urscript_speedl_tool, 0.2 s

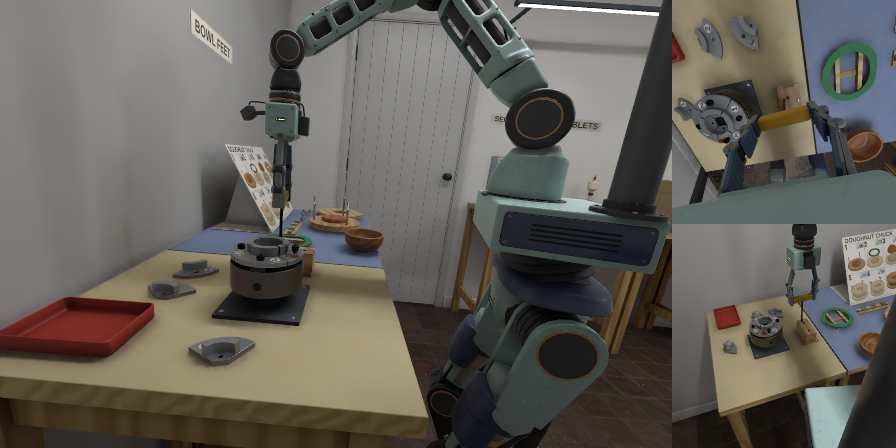R -109 96 651, 1 100 0, -2 0 100, 79. Base. Camera 268, 2 22 97, 100 -8 0

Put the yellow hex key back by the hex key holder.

speedl(in_tool([0.000, 0.009, 0.001, 0.00, 0.00, 0.00]), a=5)
rq_move(128)
set_base([0.000, 0.000, 0.00])
